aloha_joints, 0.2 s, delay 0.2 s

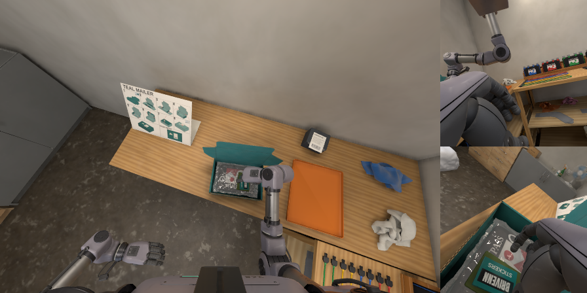R joints -10 -6 116 31 -100 -74, 323 -140 904, -3 1 -100, 17 99 0, 42, tips 15 8 119, 24 86 121, 5 43 74, -11 40 66, -27 37 59. L joints -55 51 106 120 -74 -108, -18 273 909, -34 -56 -76, -17 83 -53, 30, tips 15 -24 124, 23 -70 125, 5 -69 125, -13 -69 122, -33 -71 109. Torso joints 598. Base. Head 0 69. Camera 216 0 1686, 36 0 -93, 0 -100 0
[-0.956, 0.882, 1.847, 2.092, -1.296, -1.885, 0.32, 0.015, -0.024, 0.124, 0.023, -0.070, 0.125, 0.005, -0.069, 0.125, -0.013, -0.069, 0.122, -0.033, -0.071, 0.109, -0.166, -0.110, 2.020, 0.545, -1.746, -1.287, 0.44, 0.015, 0.008, 0.119, 0.024, 0.086, 0.121, 0.005, 0.043, 0.074, -0.011, 0.040, 0.066, -0.027, 0.037, 0.059, 0.598, 0.000, 0.000, 0.000, 0.000, 1.200]

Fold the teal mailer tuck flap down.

[-0.956, 0.882, 1.847, 2.092, -1.296, -1.885, 0.32, 0.015, -0.024, 0.124, 0.022, -0.070, 0.125, 0.005, -0.069, 0.125, -0.013, -0.069, 0.122, -0.033, -0.071, 0.109, -0.160, -0.113, 2.046, 0.546, -1.777, -1.269, 0.44, 0.015, 0.007, 0.119, 0.024, 0.086, 0.120, 0.005, 0.043, 0.074, -0.012, 0.040, 0.065, -0.027, 0.038, 0.059, 0.598, 0.000, 0.000, 0.000, -0.001, 1.200]
